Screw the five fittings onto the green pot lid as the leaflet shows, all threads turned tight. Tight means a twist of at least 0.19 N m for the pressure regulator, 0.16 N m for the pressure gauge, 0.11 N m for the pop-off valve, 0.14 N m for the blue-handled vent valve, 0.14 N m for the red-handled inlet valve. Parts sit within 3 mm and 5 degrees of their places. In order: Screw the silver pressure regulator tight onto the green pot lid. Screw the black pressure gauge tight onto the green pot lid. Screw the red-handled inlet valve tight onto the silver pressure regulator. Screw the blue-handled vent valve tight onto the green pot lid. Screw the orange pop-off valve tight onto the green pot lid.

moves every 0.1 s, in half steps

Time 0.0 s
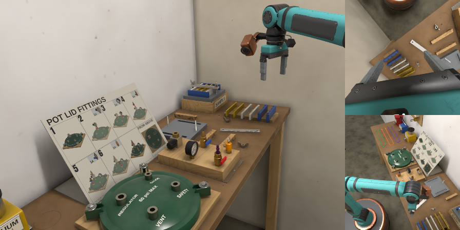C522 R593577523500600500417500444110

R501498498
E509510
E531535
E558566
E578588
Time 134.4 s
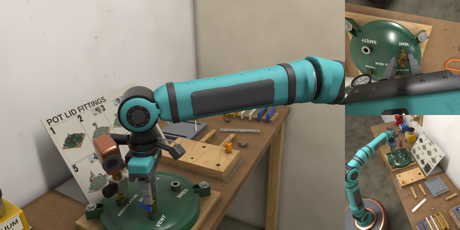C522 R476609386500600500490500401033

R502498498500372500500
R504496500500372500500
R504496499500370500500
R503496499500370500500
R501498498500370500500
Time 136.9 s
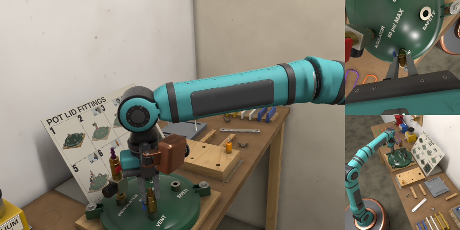C522 R475609385500600500598500520021

R504498500500624500500
R504498500500624500500
R504498501500624500500
R504498500500624500500
R504498499500626500500
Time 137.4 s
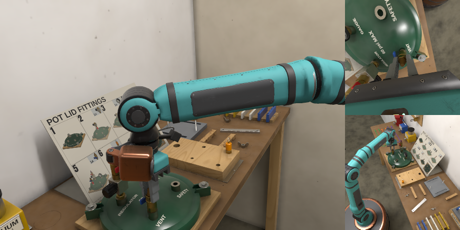C522 R475609385500600500573500431021

R503498500500626500500
R504498500500624500500
R504498499500624500500
R504498501500624500500
R504498500500624500500
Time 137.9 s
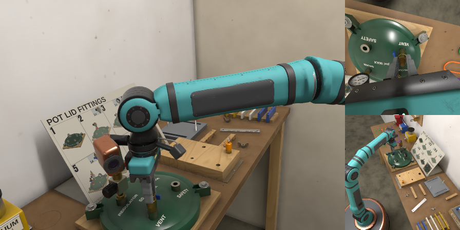C522 R475609385500600500485500401021

R504498499500624500500
R504498500500624500500
R504498499500624500500
R504498498500624500500
R503498499500624500500
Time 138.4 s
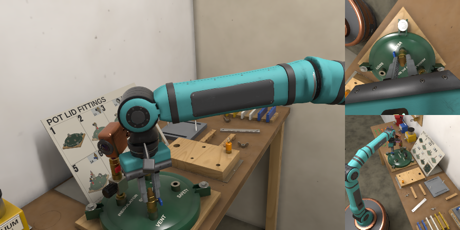C522 R475610385500600500406500465021

R504498500500622500500
R504498499500612500500
R504498500500596500500
R504498499500574500500
R504498499500554500500
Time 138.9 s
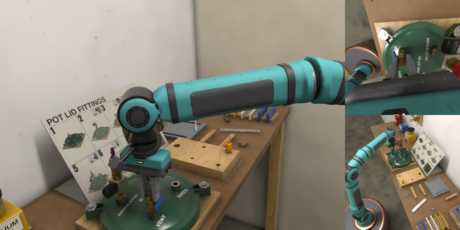C522 R475610385500600500410500543021

R504498498500530500500
R504498498500514500500
hold
hold
hold
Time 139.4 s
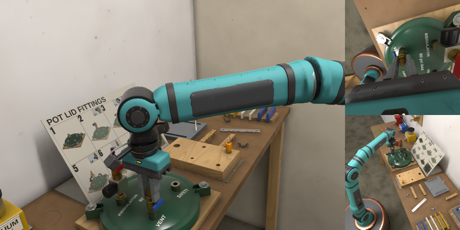C522 R475610385500600500416500555021

R504498500500500500516
hold
hold
hold
R502490499500492500500
R502478499500476500500
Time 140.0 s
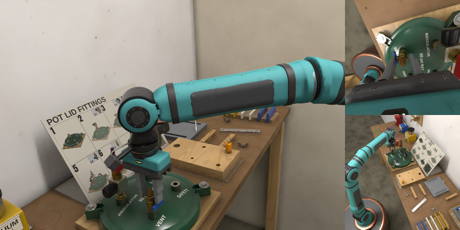C522 R476609385500600500416500554037

R503454501500454500500
R503424501498432501500
R517416519498416501500
R541434547500410500500
R566464578500408500505
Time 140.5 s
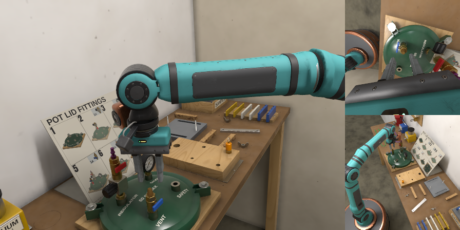C522 R478596389501600500400501506037

R578488595500408500500
R582504601500406502500
R583510601500406500500
R584512601500406500500
R583512602500406500500
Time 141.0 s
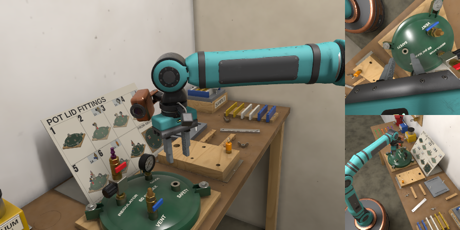C522 R495597411501600500421500438042

R584512603502406501500
R583512604501408501500
R583512602501408502500
R582510602500406500500
R582510601502406499500
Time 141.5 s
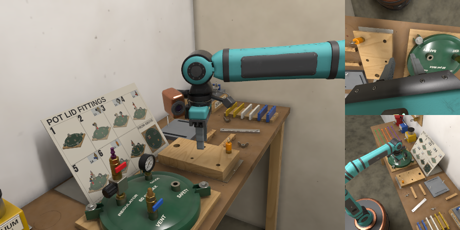C522 R513600434500600500482500402042

R583512602502406500500
R584512602502406500500
R583512602500406498500
R576514594501406498500
R566522581503408499500
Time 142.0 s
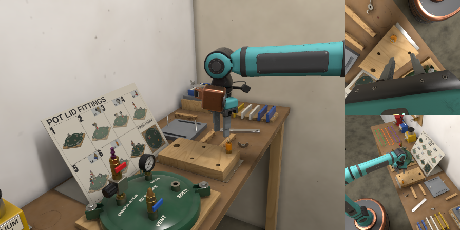C522 R530603454500600500545500411042

R548528558503418499500
R527530532501434499500
R512522513501458499500
hold
R503502501500494500500
